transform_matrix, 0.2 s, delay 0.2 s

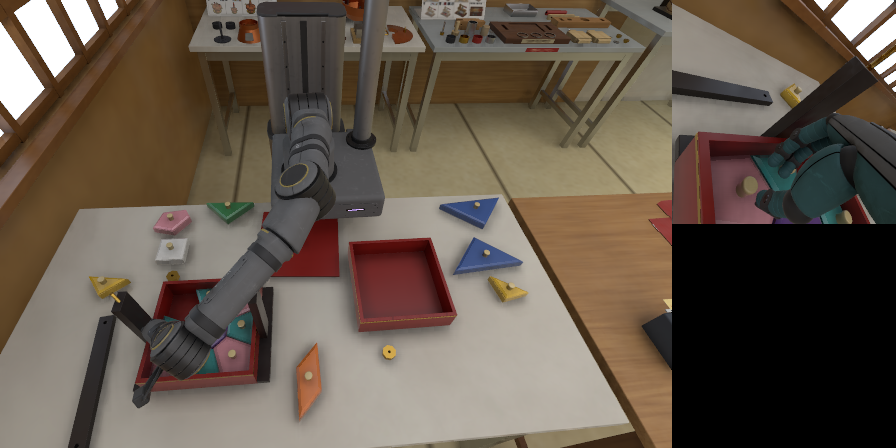R 485 -303 81, -3 -9 -100, -74 -67 8, 22, tips 13 20 104, 21 55 106, 6 54 105. Base. Camera 747 -20 754, -63 9 -77, 10 99 4
matrix: 0.676 -0.737 -0.026 0.485 -0.736 -0.672 -0.087 -0.303 0.047 0.077 -0.996 0.081; gripper: 0.022; thumb: 0.013 0.020 0.104; index: 0.021 0.055 0.106; middle: 0.006 0.054 0.105
base: 0.000 0.000 0.000

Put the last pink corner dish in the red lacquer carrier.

matrix: 0.875 -0.484 0.000 0.392 -0.483 -0.872 -0.081 -0.310 0.039 0.071 -0.997 0.153; gripper: 0.034; thumb: 0.013 0.016 0.104; index: 0.020 0.063 0.105; middle: 0.006 0.063 0.105
